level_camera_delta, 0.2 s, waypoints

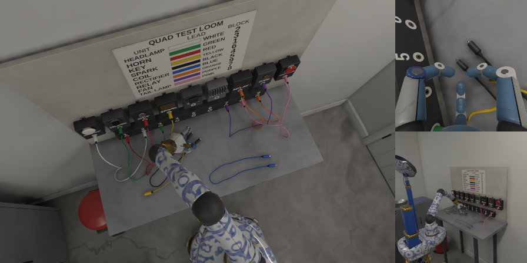R -55 1193 376, 39 76 51, -46 65 -61, 26, tips 0 -21 133, 18 10 133, -18 10 132. Base. Camera 1225, 0 95 32, 100 0 0

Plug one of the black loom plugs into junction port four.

R505513504499499499501t500499500i500500500m501500500
